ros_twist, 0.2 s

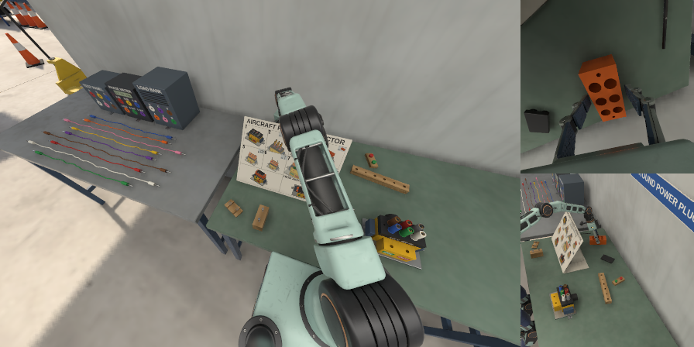R 739 267 45, 32 -9 -94, 26 97 0, 78. Base. Camera -11 159 699, 55 20 -81, 33 -94 0

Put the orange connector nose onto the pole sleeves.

twist: {linear: {x: 0.000, y: 0.000, z: 0.000}, angular: {x: -0.02, y: -0.01, z: 0.00}}
gripper: {position: 0.052}
cmd_vel: {linear: {x: 0.000, y: 0.000}, angular: {z: 0.00}}
